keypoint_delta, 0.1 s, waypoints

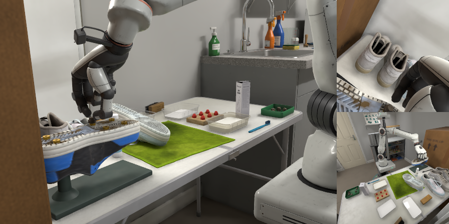R -188 208 778, -3 100 2, -70 -3 71, 9, tips 24 45 155, 25 89 157, 9 62 105, -14 57 93, -30 56 85. Base. Camera 1072, -1 24 97, 100 3 0

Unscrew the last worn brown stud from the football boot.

R498500495488501494524500519t501500500i500500500m500500499r500500500l500500500 B500501500
